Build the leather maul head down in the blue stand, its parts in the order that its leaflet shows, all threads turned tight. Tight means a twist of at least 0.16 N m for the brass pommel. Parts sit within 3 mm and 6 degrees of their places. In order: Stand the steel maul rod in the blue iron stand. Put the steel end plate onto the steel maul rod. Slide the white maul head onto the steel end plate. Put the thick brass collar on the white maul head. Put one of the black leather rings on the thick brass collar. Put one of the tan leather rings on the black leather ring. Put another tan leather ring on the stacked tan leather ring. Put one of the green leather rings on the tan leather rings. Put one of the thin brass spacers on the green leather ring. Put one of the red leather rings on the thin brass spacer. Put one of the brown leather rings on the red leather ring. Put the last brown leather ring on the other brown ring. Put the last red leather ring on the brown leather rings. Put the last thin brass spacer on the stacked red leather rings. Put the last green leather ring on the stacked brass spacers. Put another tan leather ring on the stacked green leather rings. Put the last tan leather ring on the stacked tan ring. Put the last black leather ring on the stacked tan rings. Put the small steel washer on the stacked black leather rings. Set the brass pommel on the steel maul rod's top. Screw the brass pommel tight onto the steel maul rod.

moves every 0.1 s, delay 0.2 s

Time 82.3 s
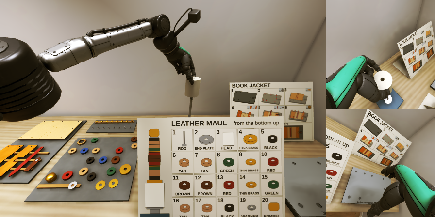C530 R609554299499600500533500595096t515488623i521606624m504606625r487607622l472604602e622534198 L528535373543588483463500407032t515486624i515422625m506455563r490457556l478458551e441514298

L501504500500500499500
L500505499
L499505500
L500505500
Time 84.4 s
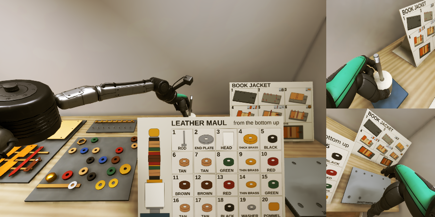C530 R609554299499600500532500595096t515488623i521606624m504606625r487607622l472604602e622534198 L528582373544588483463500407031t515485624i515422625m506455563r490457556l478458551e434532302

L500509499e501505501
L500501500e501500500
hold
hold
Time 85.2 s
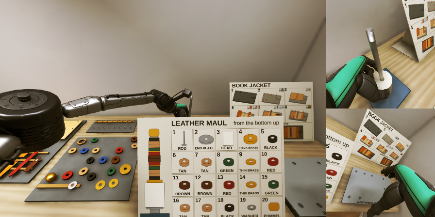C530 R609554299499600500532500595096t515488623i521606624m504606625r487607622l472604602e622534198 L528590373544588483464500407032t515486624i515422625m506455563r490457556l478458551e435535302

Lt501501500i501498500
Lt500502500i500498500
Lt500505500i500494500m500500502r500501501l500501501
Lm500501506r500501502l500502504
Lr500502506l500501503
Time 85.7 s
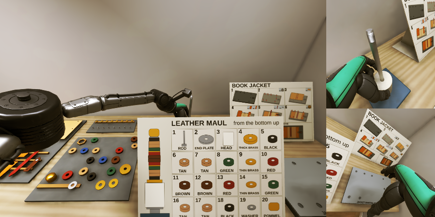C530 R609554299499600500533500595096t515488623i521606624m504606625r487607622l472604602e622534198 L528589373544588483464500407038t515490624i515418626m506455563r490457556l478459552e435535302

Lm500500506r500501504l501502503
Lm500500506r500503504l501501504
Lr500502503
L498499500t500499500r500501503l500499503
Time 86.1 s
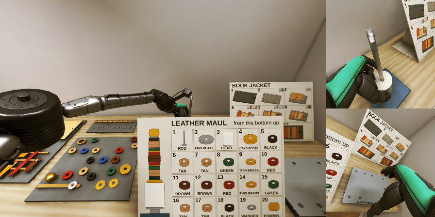C530 R609554299499600500533500595096t515488623i521606624m504606625r487607622l472604602e622534198 L528589373544588483464500407043t515493624i515414625m506456571r490460561l479461556e435535302

L488494504l500500502
L477489508500501500500
L470489505500505500500r500499501
L468493499500509500500r500499501
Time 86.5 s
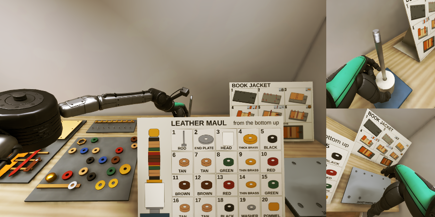C530 R609554299499600500532500595096t515488623i521606624m504606625r487607622l472604602e622534198 L524587374544588483463500407042t515492624i515414625m506456574r490461564l478461559e432535302

L471498492500514500500r500499501
L476501488499518500500
L479504485499519500500r500500501
L480504484500519500500e489510497
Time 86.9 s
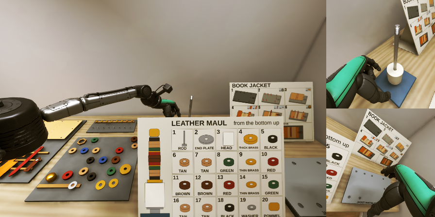C530 R609554299499600500532500595096t515488623i521606624m504606625r487607622l472604602e622534198 L511586372540588475446500416042t515492624i515414625m506456574r490460566l478461560e423540300

L479504483500520500500e491508497
L479504483500520500500e494508499
L480504484499519500500
L480504484499519500500
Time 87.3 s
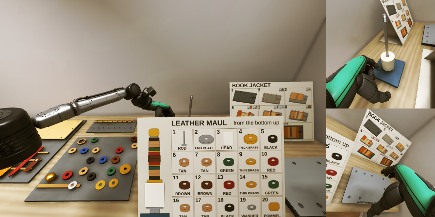C530 R609554299499600500533500595096t515488623i521606624m504606625r487607622l472604602e622534198 L502588364531588465425501434042t515492624i515414625m506456574r490460566l478461560e418544299

L480504484500519500500
L479504483500519500500
L478504481499519500500
L476505480499519500500
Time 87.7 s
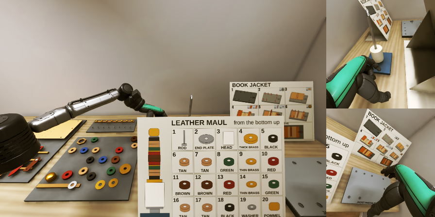C530 R609554299499600500532500595096t515488623i521606624m504606625r487607622l472604602e622534198 L494589358522588459411501454042t515492624i515414625m506456574r490460566l478461560e417546298

L474506479500519500500
L474507479500520500500e493500496
L475507479499520501500
L477507480499519501500
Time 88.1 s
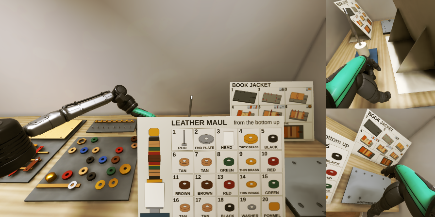C530 R609554299499600500532500595096t515488623i521606624m504606625r487607622l472604602e622534198 L483592349510588454402501480042t515492624i515414625m506456574r490460566l478461560e414548297

L478509481500519501500
L480508483500519500500
L482508485499519500500
L484509486499518500500
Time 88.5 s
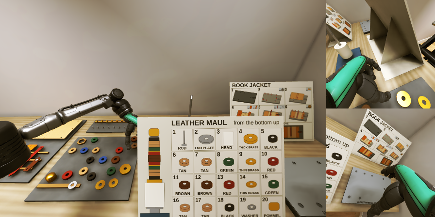C530 R609554299499600500532500595096t515488623i521606624m504606625r487607622l472604602e622534198 L473595341496589454400500509042t515492624i515414625m506456574r490460566l478461560e412549296

L484512485500516501500
L483515485500512501500
L484518487500507500500
L487519490e490504494
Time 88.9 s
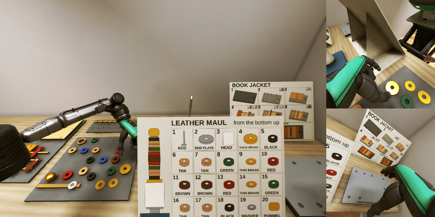C530 R609554299499600500532500595096t515488623i521606624m504606625r487607622l472604602e622534198 L464601334484588456406500535042t515492624i515414625m506456574r490460566l478461560e411551295

L493512494
hold
hold
hold
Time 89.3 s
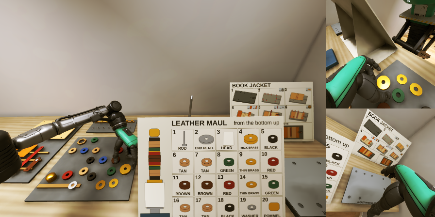C530 R609554299499600500533500595096t515488623i521606624m504606625r487607622l472604602e622534198 L461606332483588456407500537042t515492624i515414625m506456574r490460566l478461560e408553293

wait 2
L499501499t500496500i500504500
L499502498
L499503498t500496500i500505500
L499504499t500499500i500502500
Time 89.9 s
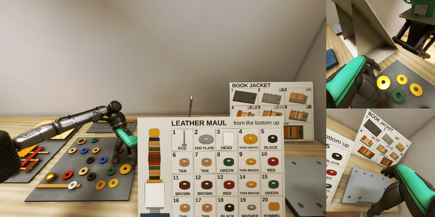C530 R609554299499600500533500595096t515488623i521606624m504606625r487607622l472604602e622534198 L461606332483588456407500536039t515490624i515416625m506456574r490460566l478461560e408553293

L499505500t501493500i501508500m500500499r500500499l501500499
L500505500t500501500i500501500m500500501r499500500l501500500
L500505500t500493499i500508499m500500499r500500499l500500499
L500505500t500501500i500497500m500500501r500500501l500500501
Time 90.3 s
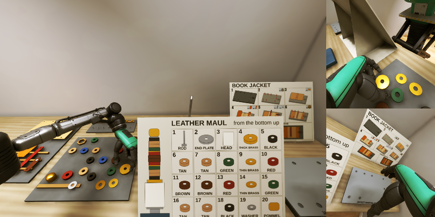C530 R609554299499600500533500595096t515488623i521606624m504606625r487607622l472604602e622534198 L460608331483588456407500536031t515485624i515423626m506456573r490460566l479461559e408554293

L500504500i500497500
L500503500
L500503500
L500503499r500500499
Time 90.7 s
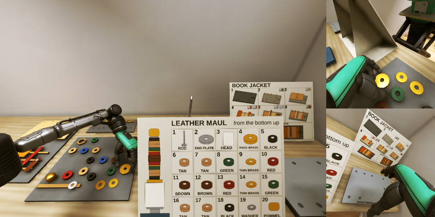C530 R609554299499600500533500595096t515488623i521606624m504606625r487607622l472604602e622534198 L460610331483588456407500536032t515485624i515421625m506456574r490460567l479461560e408554293

L500503499
L500503500
L500500500
Lt499500500
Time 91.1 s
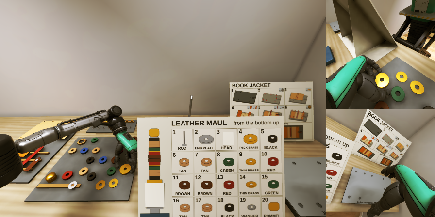C530 R609554299499600500533500595096t515488623i521606624m504606625r487607622l472604602e622534198 L460611331483588456407500536032t515486624i515420625m506456574r490460566l479461560e408555293

hold
hold
hold
hold
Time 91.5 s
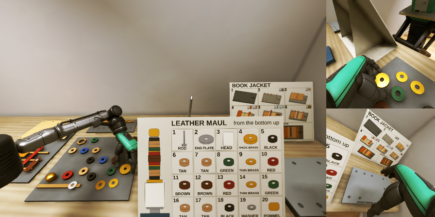C530 R609554299499600500533500595096t515488623i521606624m504606625r487607622l472604602e622534198 L460611331483588456407500536033t515486624i515420625m506456574r490460566l479461560e408555293

L500498500
L500496500
L500496500
hold
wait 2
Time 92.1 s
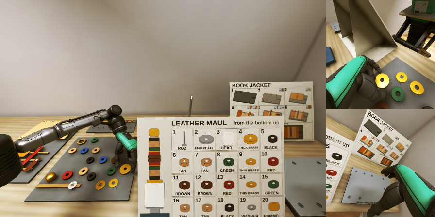C530 R609554299499600500533500595096t515488623i521606624m504606625r487607622l472604602e622534198 L460610331483588456407500536033t515486624i515420625m506456574r490460566l479461560e408555293

Lt500495500i500505500
hold
Lt500495500i500505500
Lt500496500i500505500
Lt500496500i500505500
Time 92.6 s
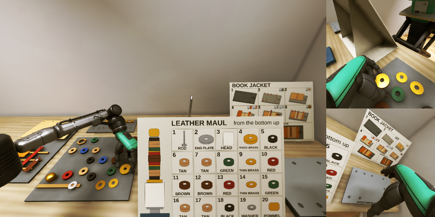C530 R609554299499600500532500595096t515488623i521606624m504606625r487607622l472604602e622534198 L460610331483588456407500536026t515482624i515425625m506456574r490460566l479461560e408554293

Lt500496500i500505500
Lt500499500i500501500
Lt501493499i501507499m500500499l500500499
Lm500500497r500500497l500500497
L500499500t500492498i501508498l501500497
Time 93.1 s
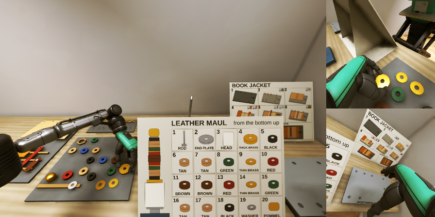C530 R609554299499600500532500595096t515488623i521606624m504606625r487607622l472604602e622534198 L460610331483588456407500536021t515479625i515428626m506456574r490460566l479461560e408554293

L500499500t499493499i500508499m500500497r500500497
L499499500t499494499i500507499m500500497r500499497l501499498
L499495500t500493498i501508498m500500497r500500497l500500497
L500490500t501492498i501508498m500500497r500500497l500500498
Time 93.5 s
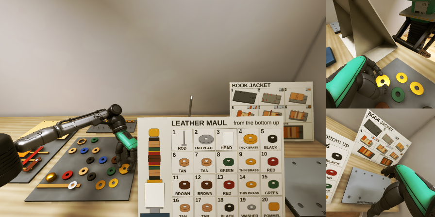C530 R609554299499600500532500595096t515488623i521606624m504606625r487607622l472604602e622534198 L460610331483588456407500536014t515474624i516433625m507456570r490460562l479461556e408554293

L500482500500497500500m500500497r500500497l500500498
L499474500500491500500m500500497l501499498
L499471500500485500500m500500497r500499498
L501472501500482500500t501490498i501510497l500499498
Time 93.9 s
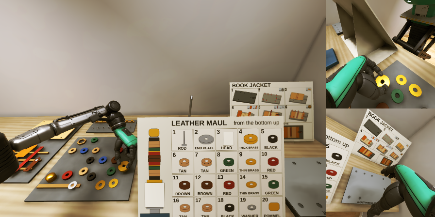C530 R609554299499600500533500595096t515488623i521606624m504606625r487607622l472604602e622534198 L460604331484588456406500533014t515474624i516434625m507456567r490460559l479461554e407553293

L503475503500481500500t501487497i501512496m500499498
L507476506500481500500t501485496i502514496r499499499e487489492
L512476510500481500500t501483495i502516495m500499499l500499499e491488494
L516474513500481500500t502481495i503517495r499499499
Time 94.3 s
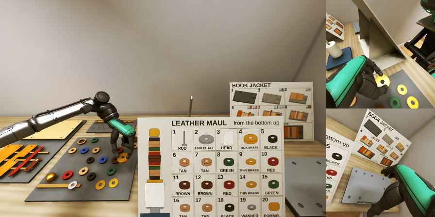C530 R609554299499600500532500595096t515488623i521606624m504606625r487607622l472604602e622534198 L462592333498588453400500504015t515475624i515434625m507455563r490459557l479459552e398548287

L520472516500481500500i503518494r500498499
L525469518500481500500t502479494i503519493
L529468521500481500500i502520493
L531468523500481500500
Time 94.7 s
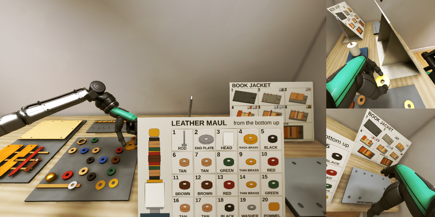C530 R609554299499600500533500595096t515488623i521606624m504606625r487607622l472604602e622534198 L471580339511588454403499477015t515474624i517434625m507455563r490457556l478458551e398544288

L531470522501481500500e512484509
L528473520501481499500e509483506
L528473520501481499500
L531470523501482500500
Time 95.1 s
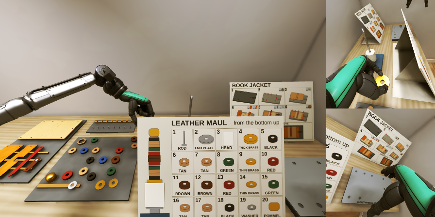C530 R609554299499600500533500595096t515488623i521606624m504606625r487607622l472604602e622534198 L483569347521588458411499454015t515474624i516434625m507455563r490457556l478458551e402539290

L535468525500483500500
L536469525500482500500
L533472523501481500500
L529475520501481500500
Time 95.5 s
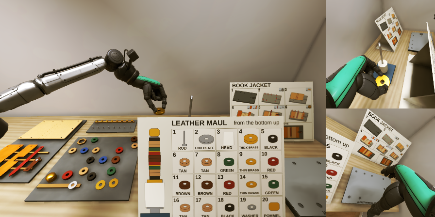C530 R609554299500600500533500595096t515488623i521606624m504606625r487607622l472604602e622534198 L499555359533588466429500430015t515474624i516434625m507455563r490457556l478458551e413530295

L525479517501480500500e518479502
L521483515501480500500e515478500
L520489515501483501500
L522493516500487501500
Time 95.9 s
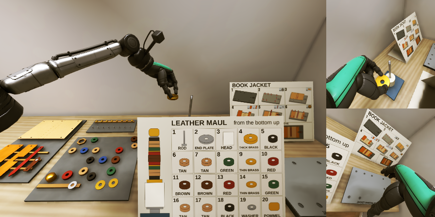C530 R609554299500600500532500595096t515488623i521606624m504606625r487607622l472604602e622534198 L510546367541588477451500413015t515474624i516434625m507455563r490457556l478458551e421522297

L522500515500491500500
L520505514
L513507510
L506503504
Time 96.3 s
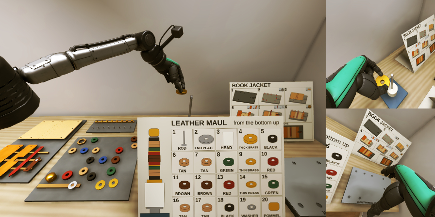C530 R609554299499600500533500595096t515488623i521606624m504606625r487607622l472604602e622534198 L520545373544588482463500407015t515474624i516434625m507455563r490457556l478458551e431520299

hold
hold
hold
L501500499
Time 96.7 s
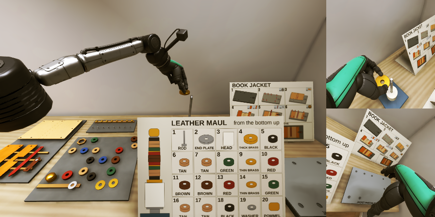C530 R609554299499600500532500595096t515488623i521606624m504606625r487607622l472604602e622534198 L521546375544588483463500407015t515474624i516434625m507455563r490457556l478458551e434520299

L503500499
L504500499
L505499498
L505499498
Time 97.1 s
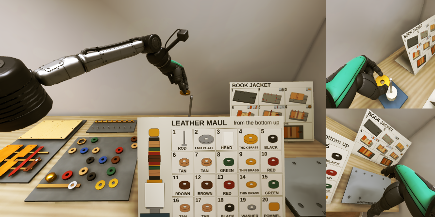C530 R609554299499600500533500595096t515488623i521606624m504606625r487607622l472604602e622534198 L522546374544588483463500407015t515474624i516434625m507455563r490457556l478458551e434520299

L505499498
L504500499
L504500499
L505500498
